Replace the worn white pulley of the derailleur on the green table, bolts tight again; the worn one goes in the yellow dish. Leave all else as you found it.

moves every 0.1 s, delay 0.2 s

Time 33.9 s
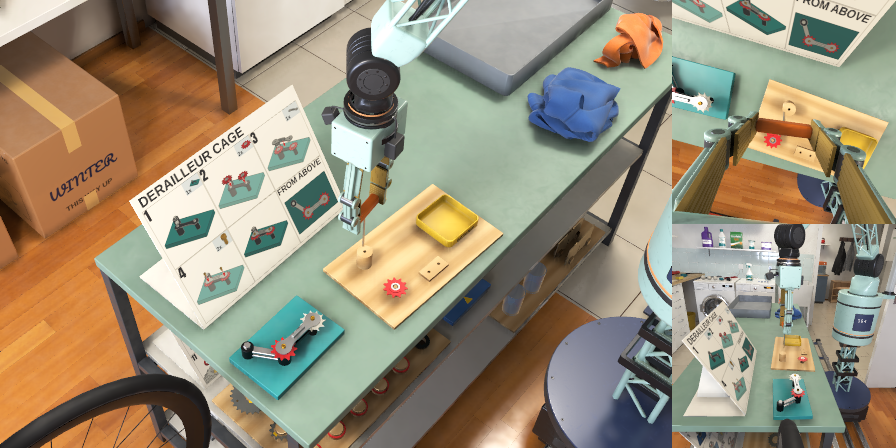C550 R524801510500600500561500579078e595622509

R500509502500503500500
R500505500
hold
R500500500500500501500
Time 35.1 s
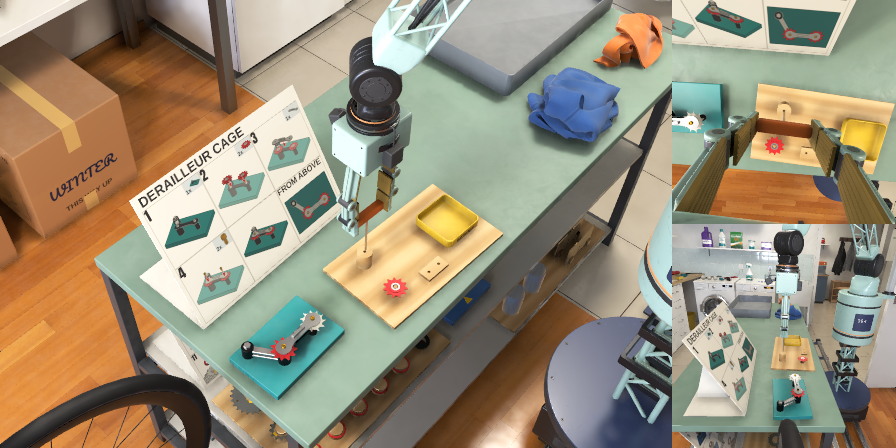C550 R525806512499600500572500570078e592624510

R500504500
R500505500
R500504500
R500504500
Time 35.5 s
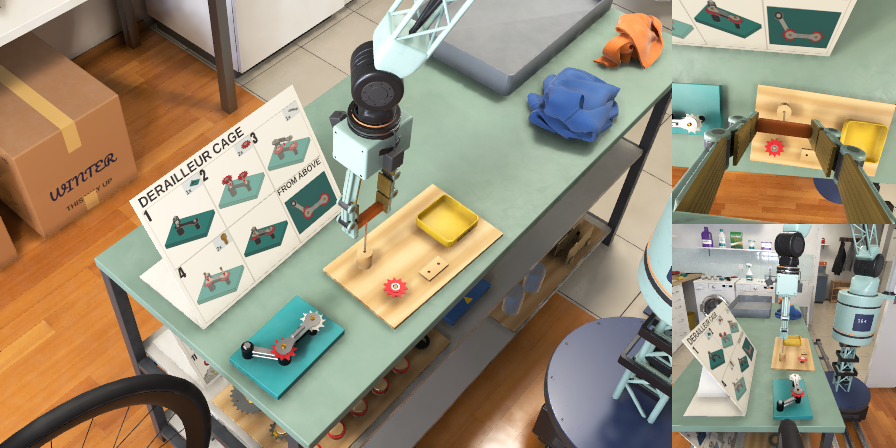C550 R525808512499600501572500570078e591625510

hold
hold
hold
R500507500
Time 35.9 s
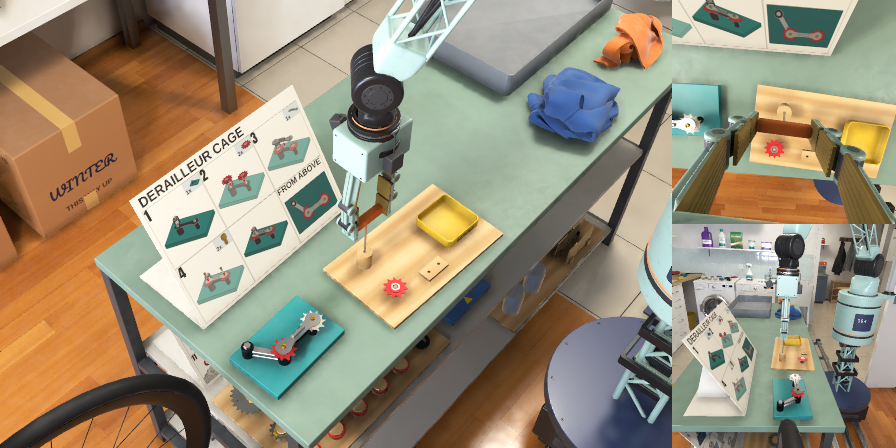C550 R525809512499600501572500570078e590626510

R500515501
R499519501499501499500
R499516501
R499512500
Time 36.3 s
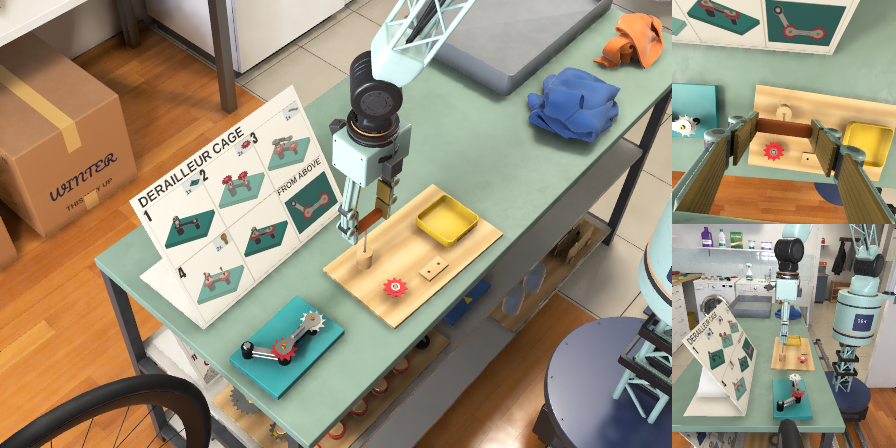C550 R525813512500600501572500570078e588628510

R500508499500500501526
R500503500
hold
hold
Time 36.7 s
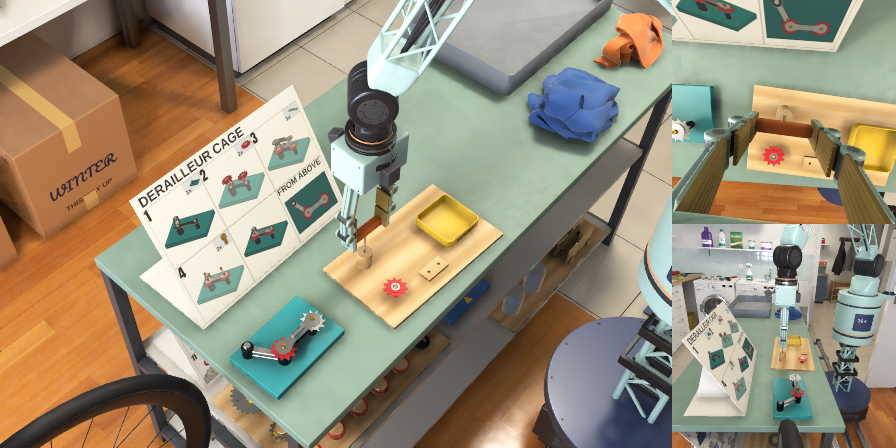C550 R524818512500600500572500569080e584632510

hold
hold
hold
hold
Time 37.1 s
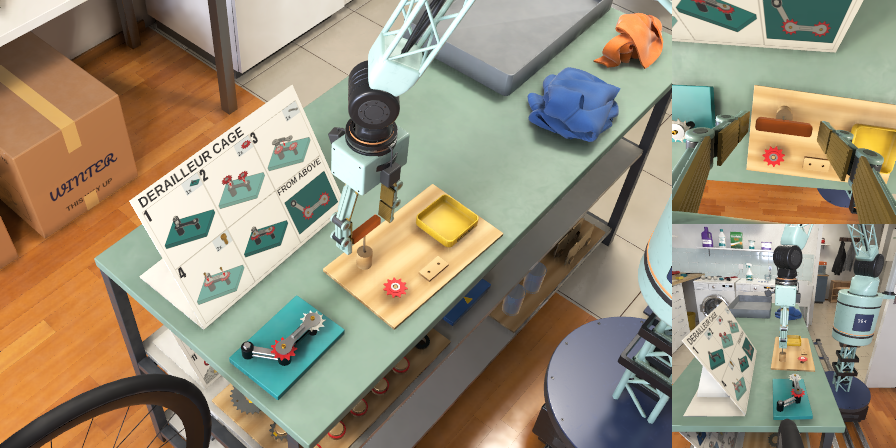C550 R524818512500600500572500569104e584632510

R500488500
R499477497500502500460
R493475486500515500460
R484484474500528499460
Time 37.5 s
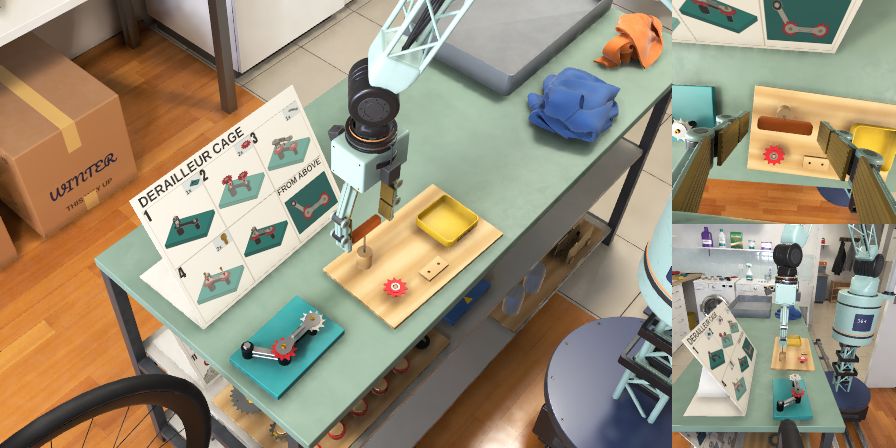C550 R524815512500600500572500569104e585631510

R480493467500534499460
R481497466500535500460
R481499467500535500460
R480500468499534500460
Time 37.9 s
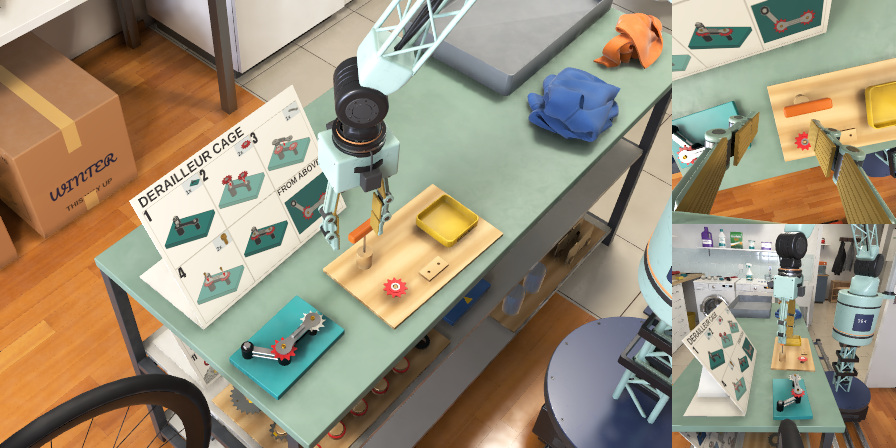C550 R517808499500600501596500527063e587629502

R480502467499534501465
R480503467499535501500
R481507466499536501500
R480511466499536501500
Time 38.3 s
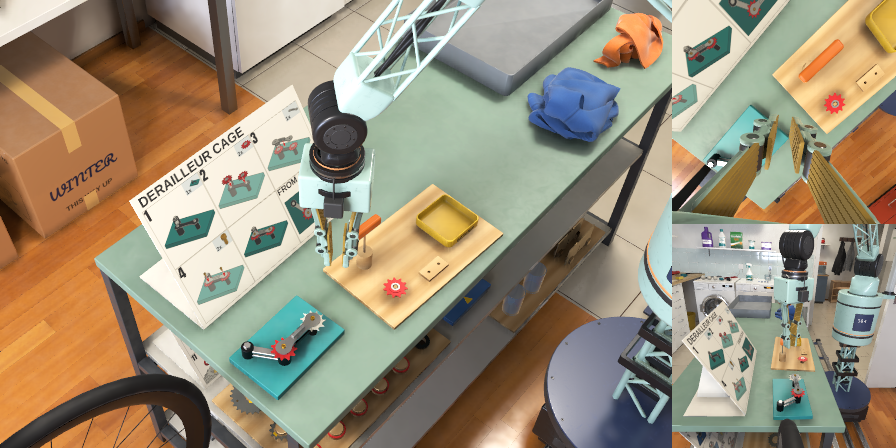C550 R509808487501600501598499481014e584633495

R482517468499533502500
R485527474499528502500
R489530482499520501500
R494525491499510501500
